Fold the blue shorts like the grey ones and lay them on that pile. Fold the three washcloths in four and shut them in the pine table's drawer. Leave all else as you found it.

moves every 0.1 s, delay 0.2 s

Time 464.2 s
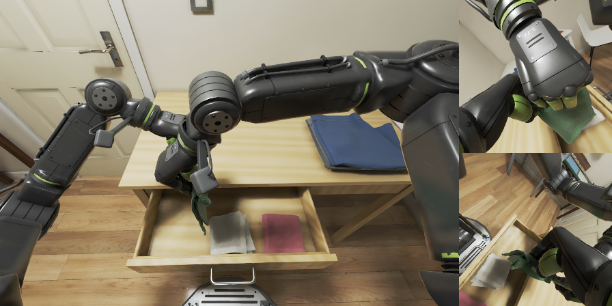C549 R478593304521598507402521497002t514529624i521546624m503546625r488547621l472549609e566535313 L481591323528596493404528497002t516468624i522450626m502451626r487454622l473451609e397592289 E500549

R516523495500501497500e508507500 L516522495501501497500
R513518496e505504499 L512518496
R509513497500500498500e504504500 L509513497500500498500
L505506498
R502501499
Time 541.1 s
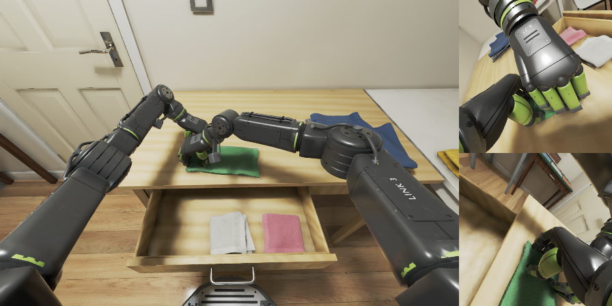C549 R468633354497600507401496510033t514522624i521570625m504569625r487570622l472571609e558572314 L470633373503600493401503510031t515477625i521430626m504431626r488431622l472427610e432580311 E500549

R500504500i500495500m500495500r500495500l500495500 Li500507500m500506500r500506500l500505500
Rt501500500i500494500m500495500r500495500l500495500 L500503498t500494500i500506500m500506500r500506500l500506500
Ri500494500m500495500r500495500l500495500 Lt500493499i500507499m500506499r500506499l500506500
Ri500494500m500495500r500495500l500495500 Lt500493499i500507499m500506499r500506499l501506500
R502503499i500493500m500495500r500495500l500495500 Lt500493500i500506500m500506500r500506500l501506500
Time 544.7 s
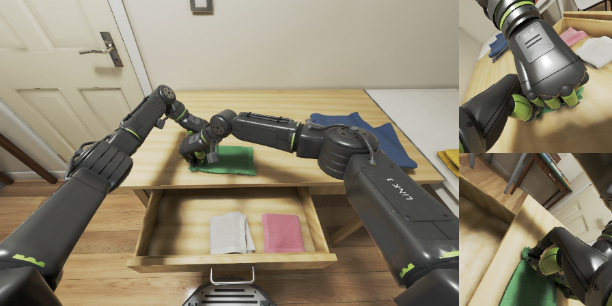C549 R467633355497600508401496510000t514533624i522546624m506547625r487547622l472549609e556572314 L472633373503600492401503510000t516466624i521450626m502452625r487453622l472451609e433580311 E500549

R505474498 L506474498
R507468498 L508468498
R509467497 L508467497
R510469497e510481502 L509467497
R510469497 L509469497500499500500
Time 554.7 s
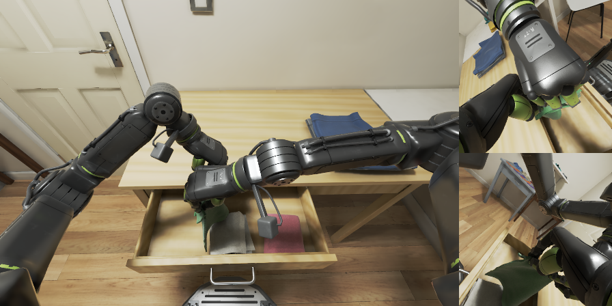C549 R481605301474596507403474499000t514534624i522546624m507548625r487547622l472549609e592558305 L483605320481598492402481500000t516465624i521450626m502453625r487453622l472451609e411590299 E500549

R500509502500500499500 L500508503
R499512504 L499512504500500499500
R499514505500500498500 L499513504501500498500
R498514503 L498513503501500498500
R497512501500500498500 L497512501500500498500
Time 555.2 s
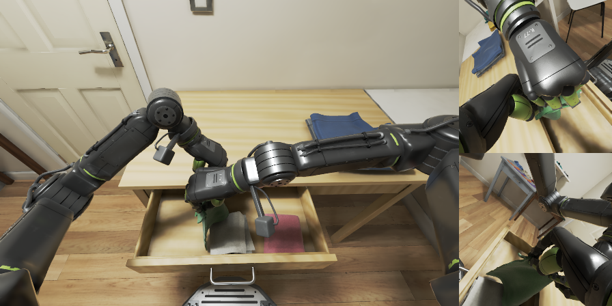C549 R480609303475597507403475499000t514534624i522546624m507548625r487547622l472549609e591560306 L483609321482598492402482500000t516465624i521450626m502453625r487453622l472451609e410592298 E500549

R495510499501500498500 L494510499500500498500
R491508497501500498500 L491508498500500498500
R487507496500501497500 L487507497501500497500
R484507496500501497500 L484506496500500497500
R483506495500500498500 L483505495500500498500
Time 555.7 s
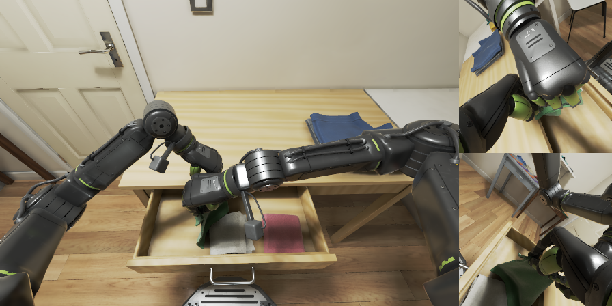C549 R477616303480598508402480499000t514534624i522546624m507548625r487547622l472549609e585564308 L479616322487599493401487500000t516465624i521450626m502452625r487453622l472451609e405595292 E500549

R484506496500500498500 L484505495500500498500
R485505496500500497500 L485505496500500497500
R486505496e480500506 L486506496500500497500
R486505495501500498500 L486505496500500498500
R486505496501500497500 L486505496500500498500
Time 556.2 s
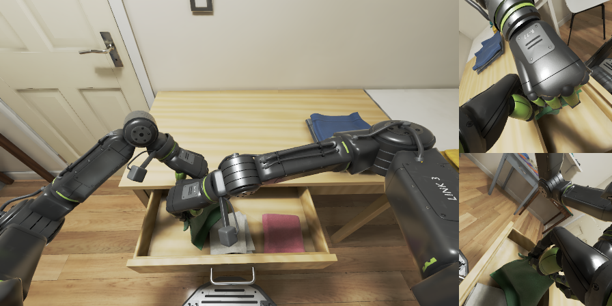C549 R469619301484599507401484499000t514534624i522546624m507548625r487547622l472549609e576567311 L472619320491599493400491500000t516465624i521450626m502452625r487453622l472451609e398596285 E500549

R487505496 L487504496500500498500
R489504496500500498500 L488503496500500498500
R492502496 L492502497
R494501497500500499500 L494501498500500499500
hold
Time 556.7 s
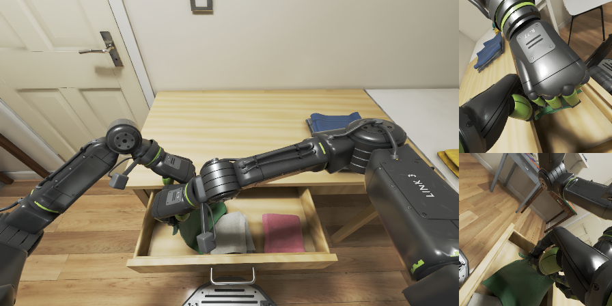C549 R462622300489599508401489499000t514534624i522546624m507548625r487547622l472549609e566567313 L465621318495600493400495500000t516465624i521450626m502452625r487453622l472451609e391596278 E500549

hold
hold
R501499499 L501499499
hold
hold
R502493499500500499500 L502493499500500499500
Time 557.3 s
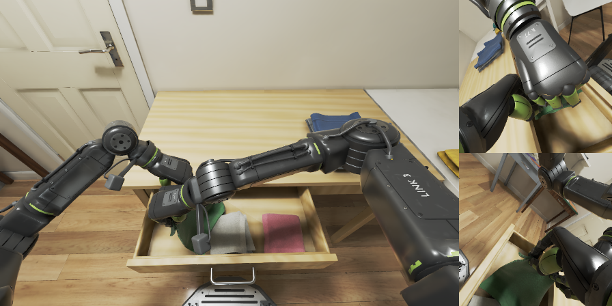C549 R461622299489599508401489499000t514534624i522546624m507548625r487547622l472549609e564568314 L463622318496600493400496500000t516465624i521450626m502452625r487453622l472451609e390596276 E500549

R503486499500500497500 L503486499500500497500
R503479500500500496500 L503479499500500495500
R503474500500500495500 L503474500500499495500
R503473500500500494500 L502473500500499495500t504462481
R502473500500500494500 L502473500500500494500
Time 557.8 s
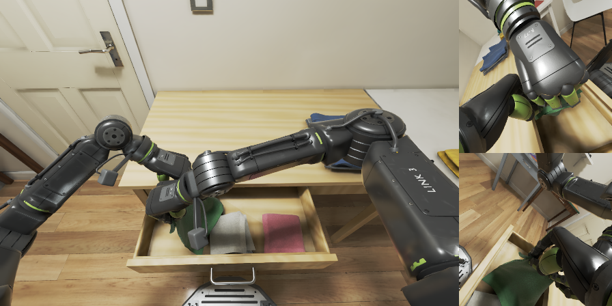C549 R462616299494600508400494500000t514534624i522546624m507547625r487547622l472549609e563563315 L464615318501600493400501500000t516465624i521450626m502452625r487453622l472451609e390595277 E500549

R501472501500500495500 L501472500500500495500
R500472501500500496500 L500472501500500496500
R499472502500500496500 L500471501500500496500
R499472502500500496500e494477499 L499471501500500496500
R498472502500500497500 L498472502500500496500
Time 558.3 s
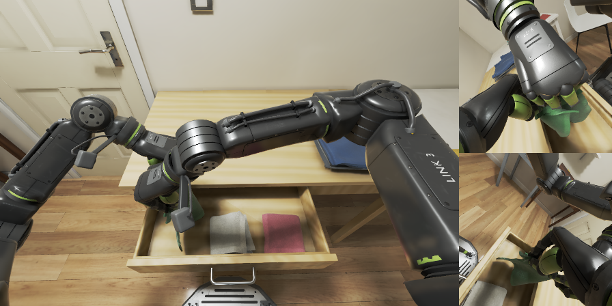C549 R462601300503600508400503499000t514534624i522546624m507547625r487547622l472549609e559550315 L465601319511599493401510499000t516465624i521449626m502452625r487453622l472451609e389591280 E500549

R497473502500500497500 L497473503500500497500
R497475504500500497500 L497475505500500498500
R497477506 L497477507500500498500
R496478511500500499500 L496478510
R494478516 L494478515
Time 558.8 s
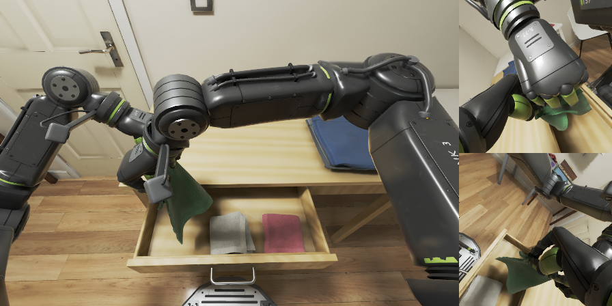C549 R461587302509599507400509499000t514534624i522546624m507547625r487547622l472549609e555540315 L463587321516598493401516499000t516464624i521449626m502452626r487453622l472451609e389587284 E500549

R493481519 L493480519
R492483521 L492483521
R492488523 L493488522
R493492523501500501500 L493492522
R494496522e491501500 L494496523
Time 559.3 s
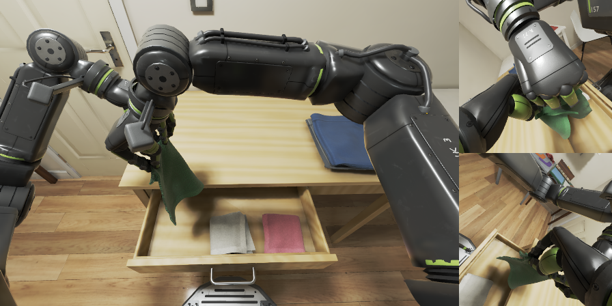C549 R456577314510599507401510499000t514534624i522546624m507547625r487547622l472549609e550537314 L459576332517598492402517499000t516464624i521449626m502452626r487453622l472451609e393580292 E500549

R494497523e491500499 L494497523501500501500
R494498525e490501499 L495497524
R495499525501500501500e490499499 L495498525
R495498526e491496498 L495498525
R495498526e488500498 L495498525500500501500
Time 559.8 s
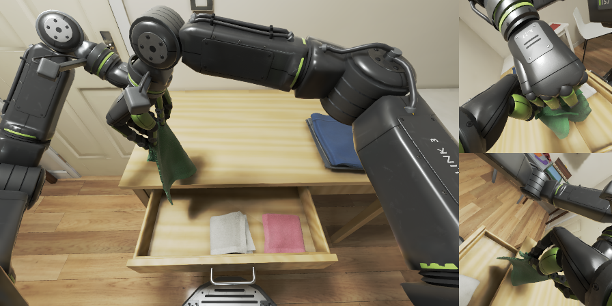C549 R453576326509599507400510499000t514534624i522546624m507547625r487547622l472549609e547537314 L455575344517598493401517500000t516464624i521449626m502452626r487453622l472451609e397576297 E500549

R495498525500500501500e485504499 L495499525501500502500
R496500524500500502500e485507500 L496500525
R497501523 L497501522500499502500
R497502520 L498501519
R498502515 L498501515501500501500
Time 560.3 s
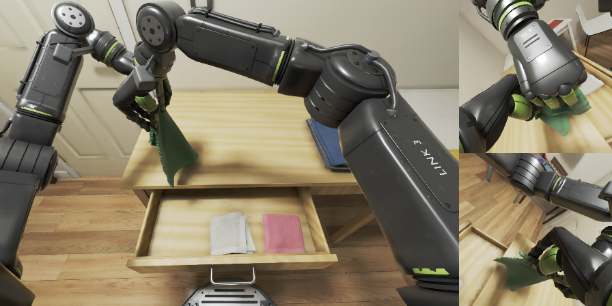C549 R450576340507599507400507499000t514534624i522546624m507547625r487547622l472549609e540537313 L452575358515599493401515500000t516464624i521449626m502452626r487453622l472451609e404570303 E500549

R499501509501500501500 L499501510
R501500504 L500500504
hold
hold
hold
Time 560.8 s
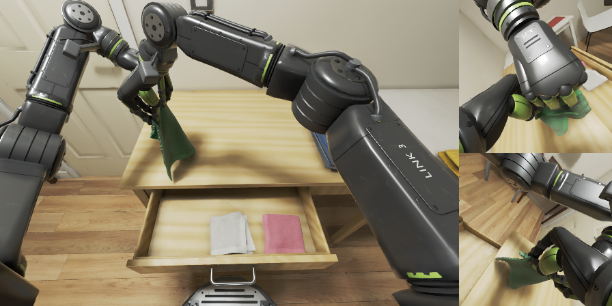C549 R448577346506600508400506499000t514534624i522546624m507547625r487547622l472549609e536540312 L451576365514599493401514500000t516464624i521449626m502452626r487453622l472451609e409565306 E500549

hold
hold
hold
hold
hold
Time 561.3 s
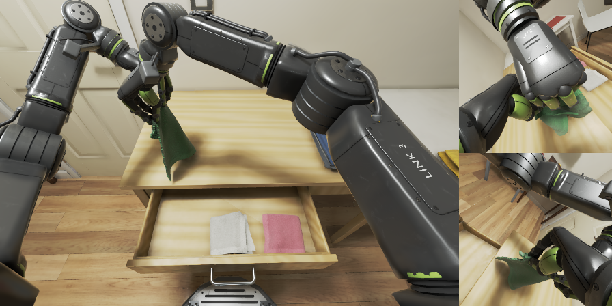C549 R448577346506599508400506499000t514534624i522546624m507547625r487547622l472549609e536540312 L451576365514599493401514500000t516464624i521449626m502452626r487453622l472451609e409565306 E500549

hold
hold
hold
hold
hold
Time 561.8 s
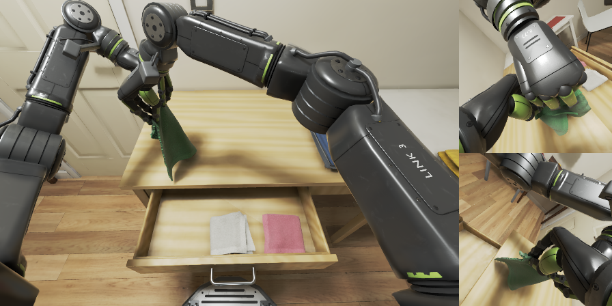C549 R448577346506599508400506499000t514534624i522546624m507547625r487547622l472549609e536540312 L451576365514599493401514500000t516464624i521449626m502452626r487453622l472451609e409565306 E500549

hold
hold
hold
hold
hold
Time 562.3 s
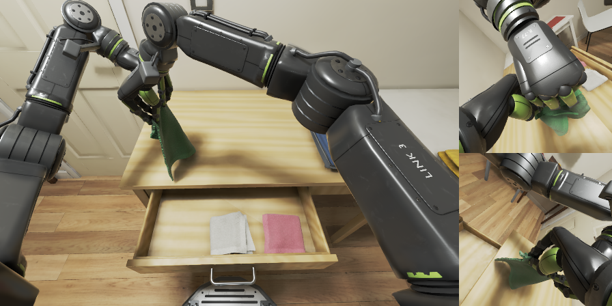C549 R448577346506599508400506499000t514534624i522546624m507547625r487547622l472549609e536540312 L451576365514599493401514500000t516464624i521449626m502452626r487453622l472451609e409565306 E500549

hold
hold
hold
R501498498501501500500t505533485i497482491r500501500 L501498499
R501498498503501500500t503520493i498496498m498501499r499510502l496510503 L501497499
R501498498504501500500t501490502i501527505m498525503r498527503l496529503 L501496499
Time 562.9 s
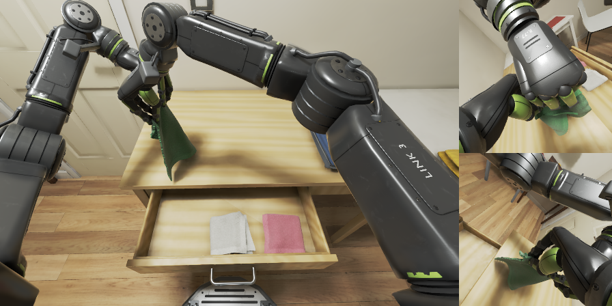C549 R448577346506599508400506499000t514534624i522546624m507547625r487547622l472549609e536540312 L451576365514599493401514500000t516464624i521449626m502452626r487453622l472451609e409565306 E500549

R501498498504502500500t501468501i500540503m499538502r500541500l499537499 L501496499
R501498499504502500500t502463500i500541500m499539499r501534498l503528496
R501498498503501500500t500475498i499525497r502519497 L501497498
R501498498503501500500t500491499i500514497r501508498l502511496 L501496498
R501498498504502500500t500499500i500505498l500510497 L501496499
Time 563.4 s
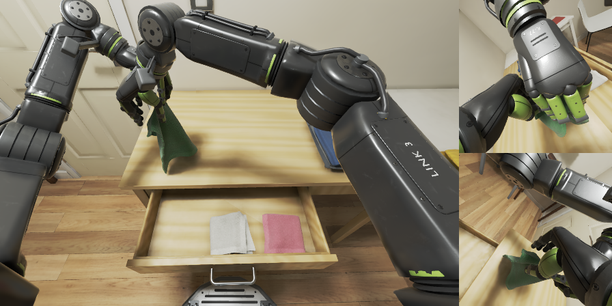C549 R448577346507599514400507502059t515509626i521581629m505583627r486586624l471583611e538538312 L451575365514599493401514500000t516464624i521449626m502452626r487453622l472451609e409565307 E500549

R502498498504502500500m500501500l500507498 L501497499
R502499498504501500500l500504498 L501497498
R501499497506500501500 L501496498
R501499496509499501500e507492499 L501496499
R501499495511499501500l499503499 L502496499
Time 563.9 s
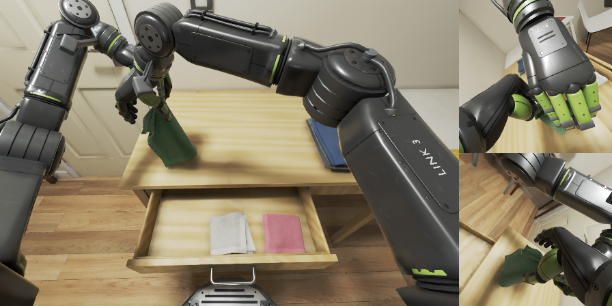C549 R448576346508598520400507505078t515500624i521593625m504593625r487594622l473593608e540537312 L451574365514599493401514500000t516464624i521449626m502452626r487453622l472451609e409564307 E500549

R501499494511499501500 L502496498
R502499494511499501500 L501496498
R502500494511499501500 L501496499
R501500493511499501500 L501496499
R501500492510499500500e502501501 L501496499
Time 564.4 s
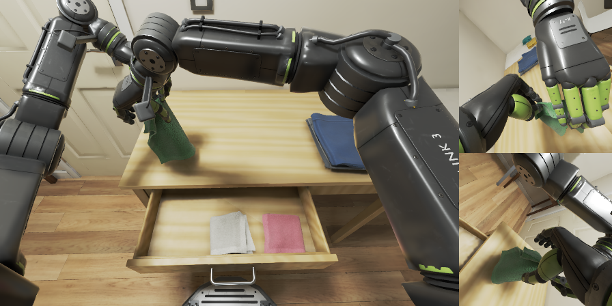C549 R448576345505591541400504505078t515500624i521593625m504593625r487594622l473595607e545531312 L451573365514599493401514500000t516464624i521449626m502452626r487453622l472451609e409563307 E500549

R501500491510499500500e503506502 L501496499
R501500491511498501500e503505502 L501496499
R501501491511498501500e503500500 L501496498
R501501491511499501500 L501496498
R501501490511499501500 L501496498
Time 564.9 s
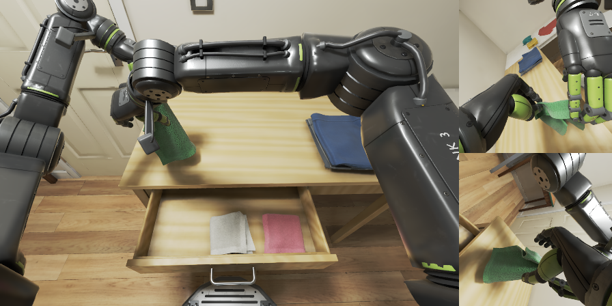C549 R448576342503582557400502503078t515500624i521593625m504593625r487594622l472595607e547532312 L451571365514599493401514500000t516464624i521449626m502452626r487453622l472451609e410562307 E500549

R501500491510499501500 L501496499
R502500494 L502497499
R502499497502500500500
R501499499
hold
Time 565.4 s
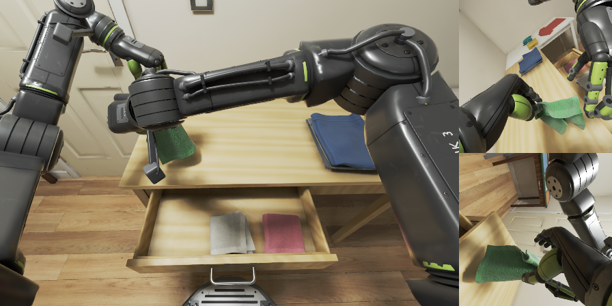C549 R448577339501571570400500501078t515500624i521593625m504593625r487594622l472595607e547531312 L451570365514599493401514500000t516464624i521449626m502452626r487453622l472451609e410561308 E500549

hold
hold
hold
hold
hold
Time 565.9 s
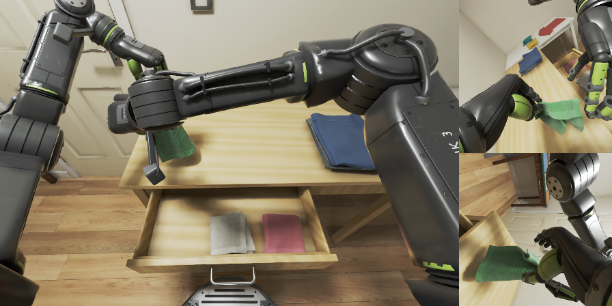C549 R448577339501571571400500501078t515500624i521593625m504593625r487594622l472595607e547531312 L451570365514599493401514500000t516464624i521449626m502452626r487453622l472451609e410561308 E500549

hold
hold
hold
hold
hold
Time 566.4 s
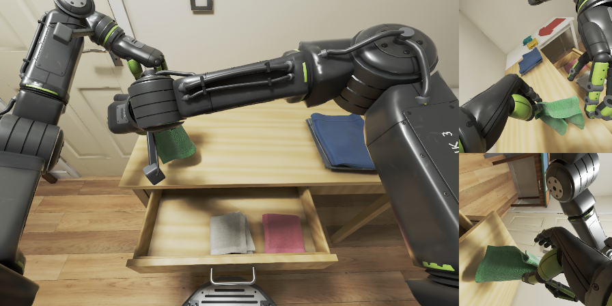C549 R448577339501571571400500501078t515500624i521593625m504593625r487594622l472595607e547531312 L451570365514599493401514500000t516464624i521449626m502452626r487453622l472451609e410561308 E500549

hold
hold
hold
hold
hold
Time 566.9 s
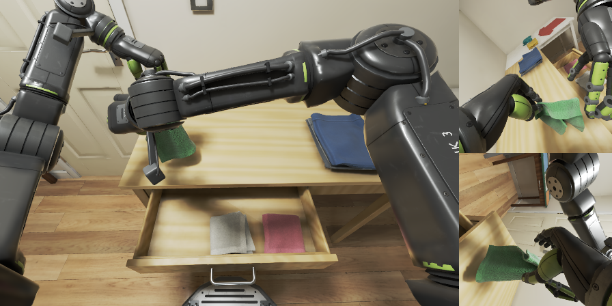C549 R448577339501571571400500501078t515500624i521593625m504593625r487594622l472595607e547531312 L451570365514599493401514500000t516464624i521449626m502452626r487453622l472451609e410561308 E500549

hold
hold
hold
hold
hold
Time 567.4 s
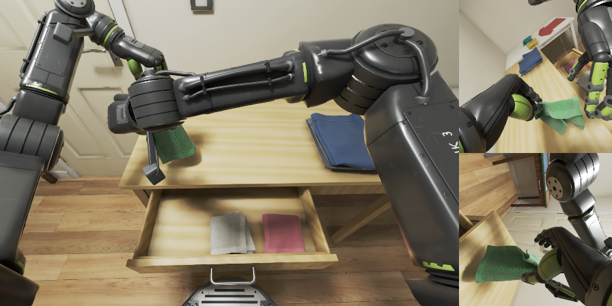C549 R448577339501571571400500501078t515500624i521593625m504593625r487594622l472595607e547531312 L451570365514599493401514500000t516464624i521449626m502452626r487453622l472451609e410561308 E500549

hold
hold
hold
hold
hold
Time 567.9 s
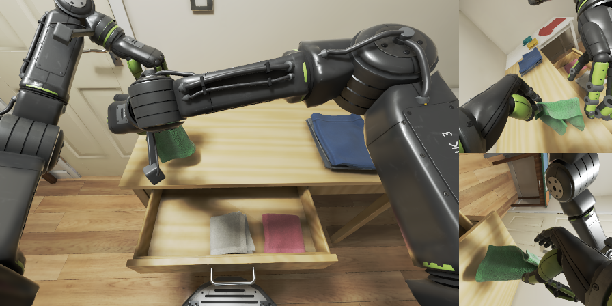C549 R448577339501571571400500501078t515500624i521593625m504593625r487594622l472595607e547531312 L451570365514599493401514500000t516464624i521449626m502452626r487453622l472451609e410561308 E500549

hold
R506499497499502503500
R511499496497503506500
R515500494495505510500
R518501493495506512500
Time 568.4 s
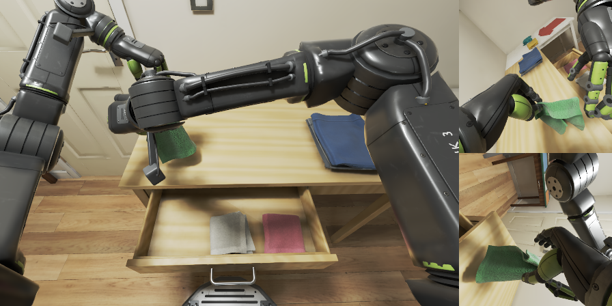C549 R449577339500571570400498502078t515500624i521593625m504593625r487594622l472595607e548531312 L451570365514599493401514500000t516464624i521449626m502452626r487453622l472451609e410561308 E500549

R519502493495506513500
R519501494494507514500
R518502495494507513500
R517503497494507513500e522520500
R516503498494506513500
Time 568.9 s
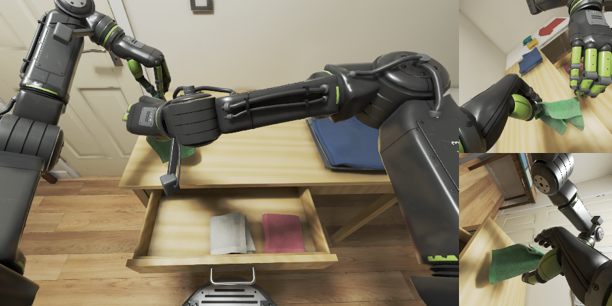C549 R457578336491577563404477514078t515500624i521593625m504593625r487594622l472595607e561540314 L451570365514599493401514500000t516464624i521449626m502452626r487453622l472451609e410561308 E500549

R516503498494506513500
R517504499492506512500
R517504501491506511500
R517504502491506511500
R517505502491505512500
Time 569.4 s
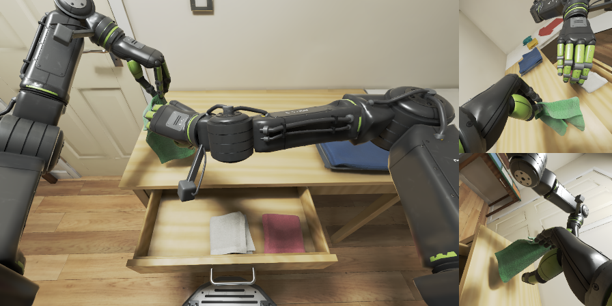C549 R465580335478580555415457529078t515500624i521593625m504593625r487594622l472595607e573553313 L451570365514599493401514500000t516464624i521449626m502452626r487453622l472451609e410561308 E500549

R517506503491505512500
R517507504491505511500
R517508505490506511500e519517489
R516508505490506512500
R515508505491505512500
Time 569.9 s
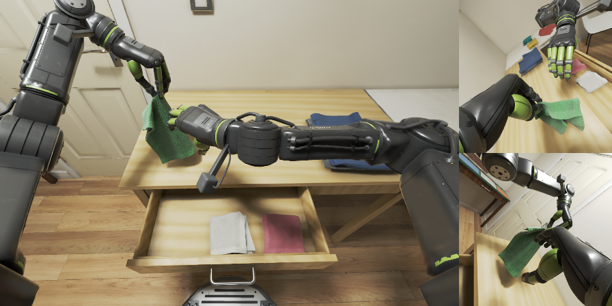C549 R474585336464583543431446547078t515500624i521593625m504593625r487594622l472595607e586567307 L451570365514599493401514500000t516464624i521449626m502452626r487453622l472451609e409561308 E500549

R515508505491505511500
R514509506491506511500
R512509506491506512500
R511510506491505512500
R510510506491505511500
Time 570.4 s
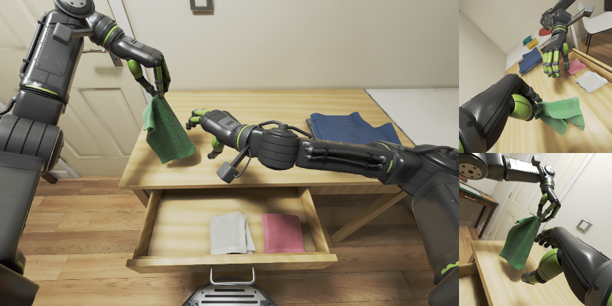C549 R481589339452581533447443562078t515500624i521593625m504593625r487594622l472595607e593575301 L451570365514599493401514500000t516464624i521449626m502452626r487453622l472451609e409561308 E500549

R508510507491506511500
R505510507490506512500
R503510507490505511500
R502510508489504510500
R502510509488504510500e499508495
